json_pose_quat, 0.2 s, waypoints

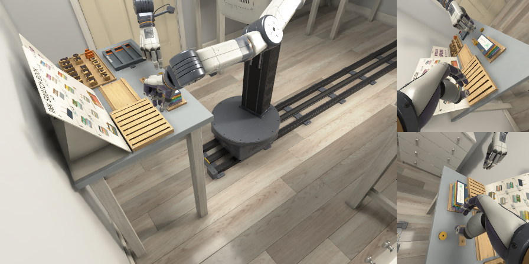R 532 -91 893, 0 0 -100, 58 82 0, 35, tips 15 22 125, 24 72 125, 6 72 125, -10 40 66, -21 39 60. L 731 169 938, 27 -17 -95, 23 97 -11, 13, tips 15 -33 125, 24 -60 125, 7 -61 126, -10 -40 66, -21 -39 60. Base. Camera 1077 716 1467, -46 -51 -72, -69 72 -6
{"right": {"position": [0.532, -0.091, 0.893], "rotation": [0.001, 0.304, 0.953, 0.001], "gripper": 0.035, "thumb": [0.015, 0.022, 0.125], "index": [0.024, 0.072, 0.125], "middle": [0.006, 0.072, 0.125], "ring": [-0.010, 0.040, 0.066], "little": [-0.021, 0.039, 0.060]}, "left": {"position": [0.731, 0.169, 0.938], "rotation": [0.148, 0.108, 0.981, -0.070], "gripper": 0.013, "thumb": [0.015, -0.033, 0.125], "index": [0.024, -0.060, 0.125], "middle": [0.007, -0.061, 0.126], "ring": [-0.010, -0.040, 0.066], "little": [-0.021, -0.039, 0.060]}, "base": [0.000, 0.000, 0.000]}

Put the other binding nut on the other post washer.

{"right": {"position": [0.524, -0.101, 0.891], "rotation": [0.001, 0.185, 0.983, 0.001], "gripper": 0.036, "index": [0.023, 0.072, 0.125]}, "left": {"position": [0.731, 0.168, 0.938], "gripper": 0.014, "thumb": [0.015, -0.032, 0.125]}}
